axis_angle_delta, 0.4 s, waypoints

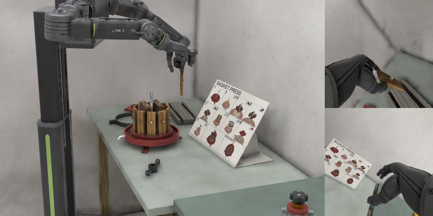R 492 -329 450, 20 19 -96, 89 38 26, 59, tips 12 4 105, 20 75 105, 6 75 106, -9 34 55, -18 33 50. L 438 560 211, 0 0 -100, 19 -98 0, 20, tips 13 -16 104, 13 -62 105, 6 -37 54, -8 -34 49, -18 -34 44. Base. Camera 605 -2062 847, -10 95 -31, 99 11 1

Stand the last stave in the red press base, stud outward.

right position: 0.0 0.0 0.0; rotation: -0.57 0.79 -0.22 0.1; gripper: 5.9; thumb: 0.0 0.0 0.0; index: 0.0 0.0 0.0; middle: 0.0 0.0 0.0; ring: 0.0 0.0 -0.1; little: 0.0 0.0 -0.1
left position: -2.1 -2.2 5.4; rotation: -0.02 0.00 -1.00 20.2; gripper: 0.6; thumb: 0.1 -1.2 -0.2; index: 0.2 1.2 -0.2; middle: 0.0 -0.1 -0.2; ring: 0.0 -0.1 -0.1; little: 0.0 0.0 0.0
base: 0.0 0.0 0.0
